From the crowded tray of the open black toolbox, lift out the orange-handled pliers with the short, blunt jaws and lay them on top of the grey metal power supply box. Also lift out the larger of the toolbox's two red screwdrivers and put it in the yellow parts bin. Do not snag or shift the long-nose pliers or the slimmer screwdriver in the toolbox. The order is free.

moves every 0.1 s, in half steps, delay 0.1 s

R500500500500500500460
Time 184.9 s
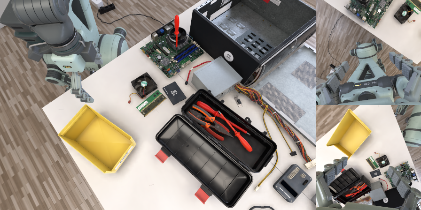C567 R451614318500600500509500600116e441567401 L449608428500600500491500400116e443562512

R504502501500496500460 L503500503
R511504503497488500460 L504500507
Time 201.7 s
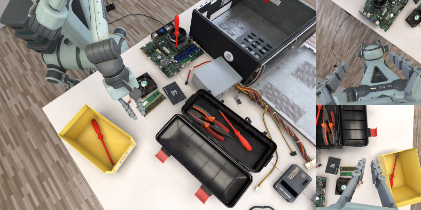C567 R481642303521593469415502448017e449576405 L462608448500600500491500400116e446568529

R606500511486496497500e527538512
R606504511486494497500
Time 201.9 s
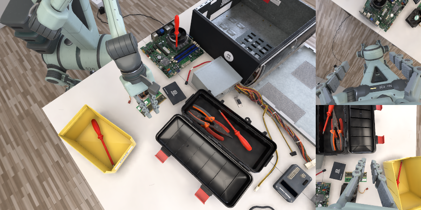C567 R493642305522591465415500447017e452580406 L462608448500600500491500400116e446568529

R609508511487494496500
R606514508487494496500
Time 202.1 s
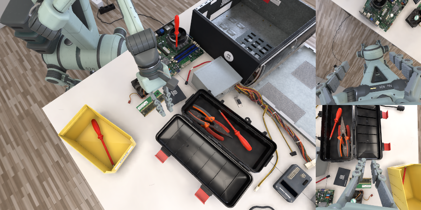C567 R505642306523589461416497445017e455584407 L462608448500600500491500400116e446568529

R605522507486494495500
R602530507486494495500
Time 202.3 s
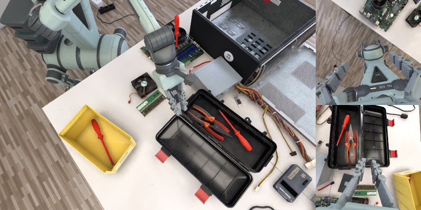C567 R517644308525587457418496444017e459590407 L462608448500600500491500400116e446568529

R601534505486494495500
R595536503486494495500
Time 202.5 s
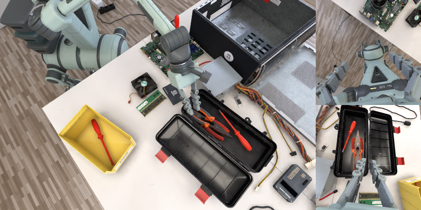C567 R528647309527584454419494442017e462596406 L462608448500600500491500400116e446568529

R585536501487494496500
R564528500490496496500
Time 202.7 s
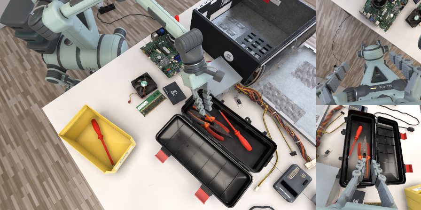C567 R539651309529582450420492441017e465603404 L462608448500600500491500400116e446568530

R540516499493496496500
R517506497497498497500
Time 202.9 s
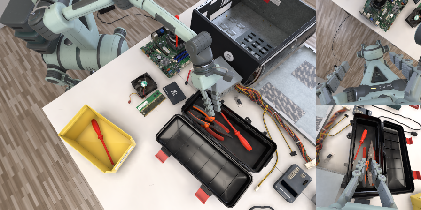C567 R547655310531579447421491440017e467608401 L462608448500600500491500400116e446568530

hold
R500500497
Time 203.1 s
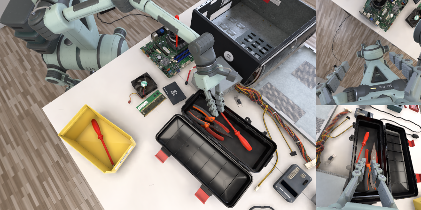C567 R549656310532578447421491439017e467609400 L462608448500600500491500400116e446568530

hold
R501500499
R513510490
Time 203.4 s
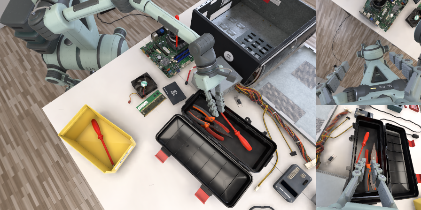C567 R549656310532578447421491439017e467609400 L462608448500600500491500400116e446568529

R527522481
R535532475
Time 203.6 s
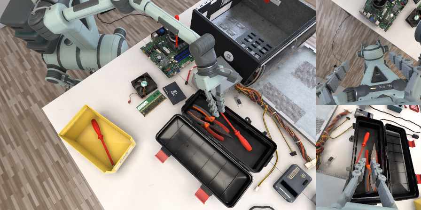C567 R550656309532578447421491439017e468610398 L462608448500600500491500400116e446568529

R541532472
R535530473499500499500
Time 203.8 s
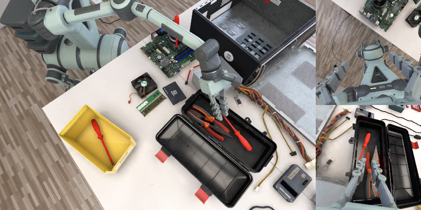C567 R554660306531579447421491439017e468614392 L462608448500600500491500400116e446568530

R525530477
R515524481
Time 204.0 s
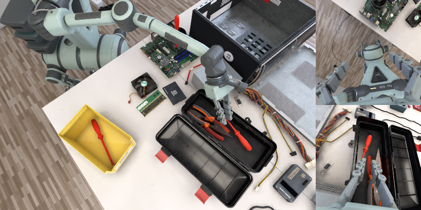C567 R558663303531578446421490440017e469619384 L462608448500600500491500400116e446568530

R505518483
R497510486
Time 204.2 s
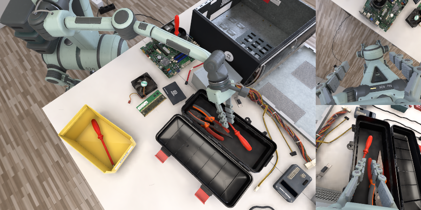C567 R560666301531578446421490440017e468622379 L462608448500600500491500400116e446568530

R494506489
R494508492
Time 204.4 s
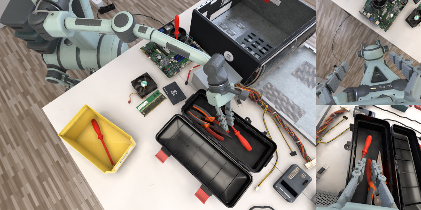C567 R559667299532578446421490440017e468622377 L462608448500600500491500400116e446568530

R497514492
R501520496
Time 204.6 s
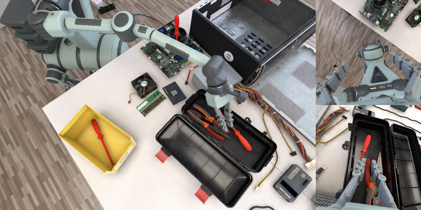C567 R559668298532578446421491439017e468622378 L462608448500600500491500400116e446568529

R503520497
hold
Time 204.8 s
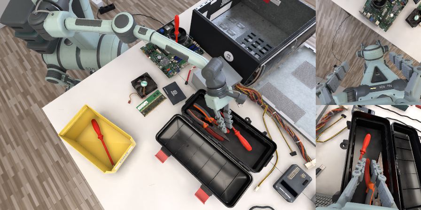C567 R559670298532578446421491439017e468624377 L462608448500600500491500400116e446568529

hold
R499500499500500500483
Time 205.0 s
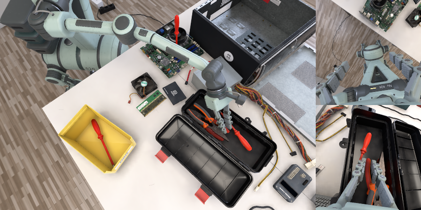C567 R559672298532578446421491439017e468624377 L462608448500600500491500400116e446568529

hold
R500500500
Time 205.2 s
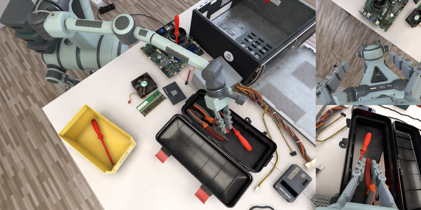C567 R559672298532578446421491439017e468624377 L462608448500600500491500400116e446568529

hold
hold
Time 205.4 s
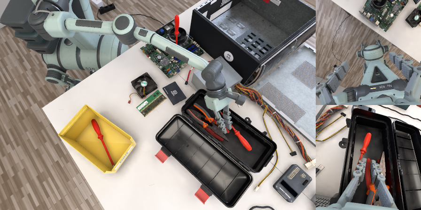C567 R559672298532578446421491439014e468624377 L462608448500600500491500400116e446568529

hold
hold
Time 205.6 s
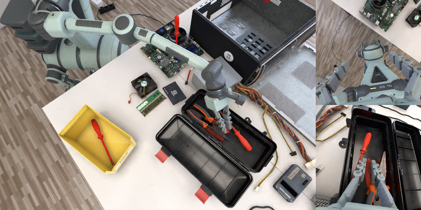C567 R559672298532578446421491439013e468624377 L462608448500600500491500400116e446568529

hold
R499496499504500496500
R499492496510500490500
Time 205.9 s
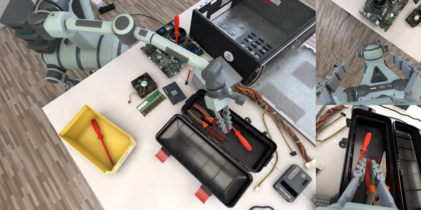C567 R559672298532578447421491439013e468624377 L462608448500600500491500400116e446568529

R496488496517500483500
R494486497519500480500
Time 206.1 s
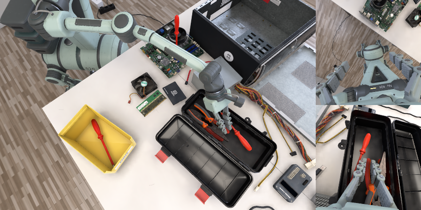C567 R559671297536579451421498439013e468623377 L462608448500600500491500400116e446568529

R494486497522500480500
R496488496524500478500e488456486
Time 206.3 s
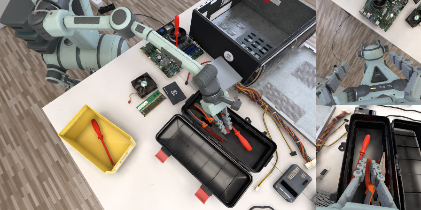C567 R558669297543579457421509439013e468619378 L462608448500600500491500400116e446568529

R493488493524500478500
R491488494524500478500
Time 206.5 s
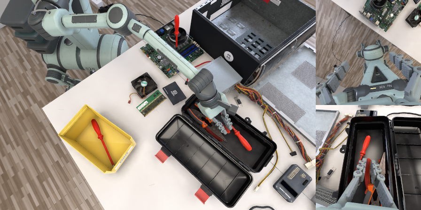C567 R558668296550579464423521440013e466614377 L462608448500600500491500400116e446568529

R490490493524500478500
R491490492522500480500
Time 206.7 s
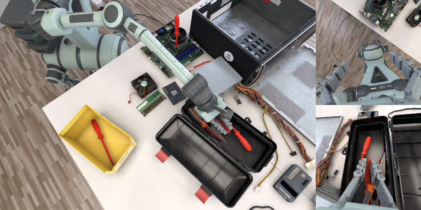C567 R557667295556577471425533442013e465610375 L462608448500600500491500400116e446568530

R491492492522502480500
R493492493524500478500
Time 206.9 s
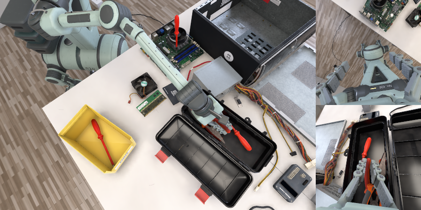C567 R557666295562575477428543446013e463606372 L462608448500600500491500400116e446568530

R494492497524498478500e488492475
R497494497522500480500e493502485
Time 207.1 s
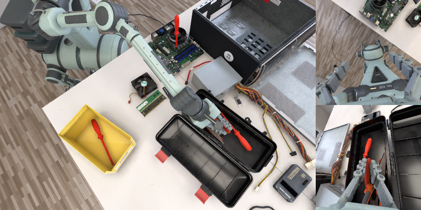C567 R556665294569571484432554450013e461604369 L462608448500600500491500400116e446568530

R501496501521500481500e497508486
R507496504518500481500e500512489
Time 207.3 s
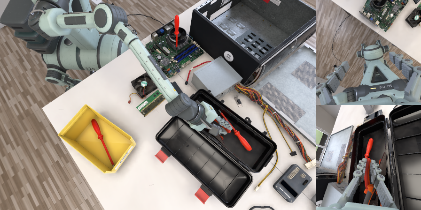C567 R556664294574567489437563455013e460604367 L462608448500600500491500400116e446568530

R519496510513500487500e506518491
R529496514510500490500e506520494
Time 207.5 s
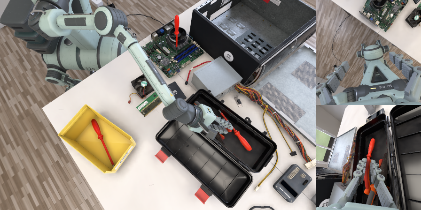C567 R557664295578562494441570459013e460605366 L462608448500600500491500400116e446568530

R531492516508500491500
R526488517510500490500e503512497
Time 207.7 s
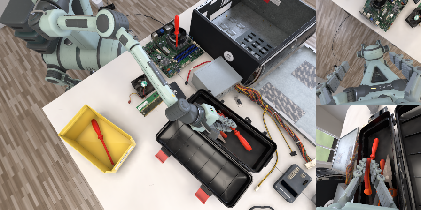C567 R560663296580560496443573462013e461607365 L462608448500600500491500400116e446568529

R517478511514500486500e500508497
R506470506518500481500e496498490
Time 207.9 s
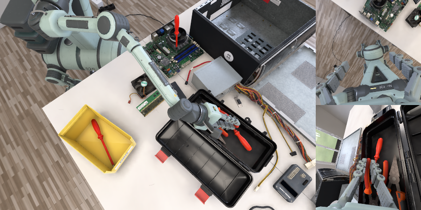C567 R563662298582557498446577465013e461609365 L462608448500600500491500400116e446568529

R497462500524500478500e491494483
R496454499526500476500e491494483
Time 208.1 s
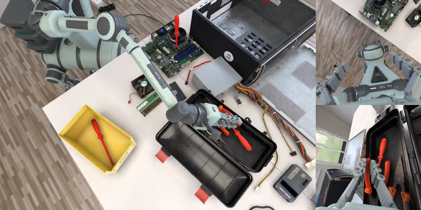C567 R563659298586550502453583471013e461609364 L462608448500600500491500400116e446568529

R496440499524500478500e488486486
R494426500520500483500
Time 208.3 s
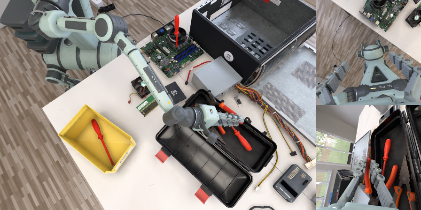C567 R563653298591542507460590479013e460608362 L462608448500600500491500400116e446568529

R496416507513500490500
R499414513504500496500
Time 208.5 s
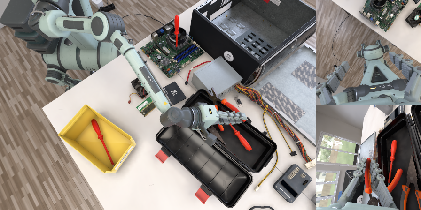C567 R562645298593536509466593486013e458605361 L462608448500600500491500400116e446568529

R500432514
R500458508
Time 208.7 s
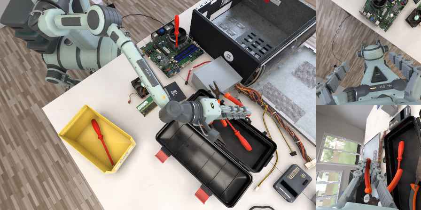C567 R562636300593535510467593486013e457601362 L462608448500600500491500400116e446568529

R500482503
hold
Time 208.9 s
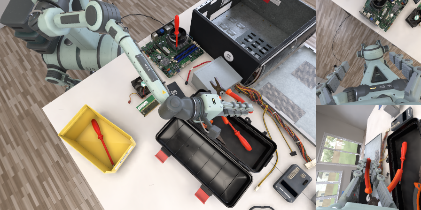C567 R562632300593535509466593486013e457599363 L462608448500600500491500400116e446568529

R500498500
hold
R500498503
R502498521500496500500
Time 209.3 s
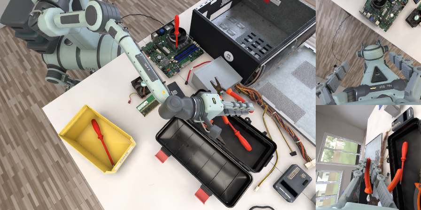C567 R562632300593535509467593486013e457598363 L462608448500600500491500400116e446568529

R505498544501492501500
R510498571501490501500
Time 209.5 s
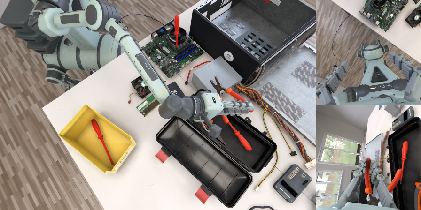C567 R563632302593535511467593485013e457598364 L462608448500600500491500400116e446568529

R513496590500486500500
R514496603501484499500
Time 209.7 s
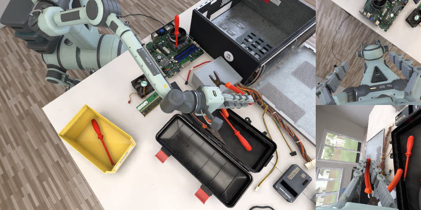C567 R564632309593535514467593484013e458596369 L462608448500600500491500400116e446568529

R514496603503482500500e514494561
R514500603501482501500
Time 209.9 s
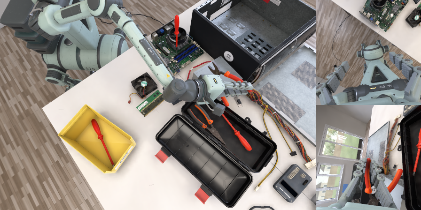C567 R565631320592534519469593483013e458594375 L462608448500600500491500400116e446568529

R514506597500484503500
R511520575497488503500
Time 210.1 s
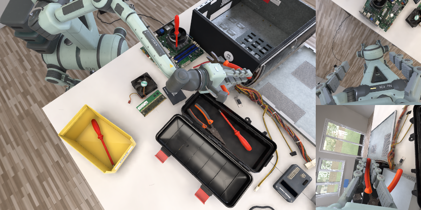C567 R567632332590535526470593481013e460593382 L462608448500600500491500400116e446568529

R508538547493492504500
R506554523490496507500
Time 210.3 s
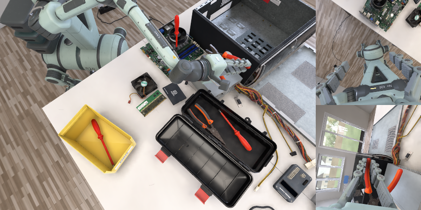C567 R568633341589536529470593478013e461593387 L462608448500600500491500400116e446568529

R504558513489498509500
R500552503483500512500
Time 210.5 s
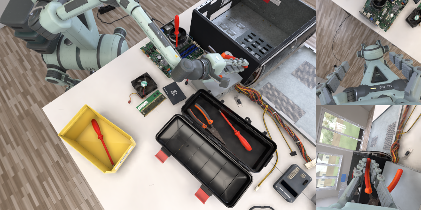C567 R569639344587539529468591474013e462596389 L462608448500600500491500400116e446568529

R499544499479500513500
R499542499476500516500
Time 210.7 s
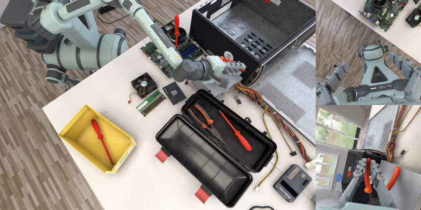C567 R569645344586544527465588469013e463598391 L462608448500600500491500400116e446568529

R499540499472500517500
R501532501471500519500
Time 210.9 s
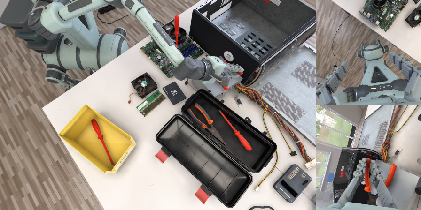C567 R569650344583551523460583461013e464600393 L462608448500600500491500400116e446568530

R503524503469500517500
R503516506471500516500e501506531
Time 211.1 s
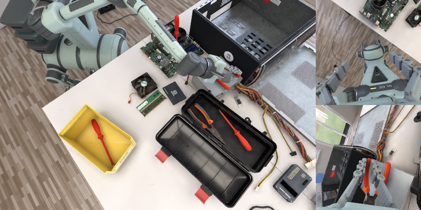C567 R569654344579559517454575452013e465602397 L462608448500600500491500400116e446568529

R503514508471500516500e499504530
R504510507471500516500
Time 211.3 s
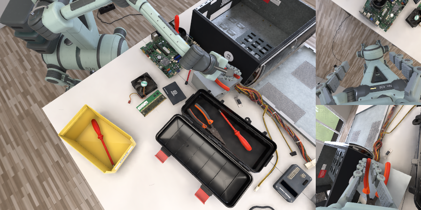C567 R569656345575566509450566444013e465603400 L462608448500600500491500400116e446568529

R506512508469500517500
R506510508471500516500
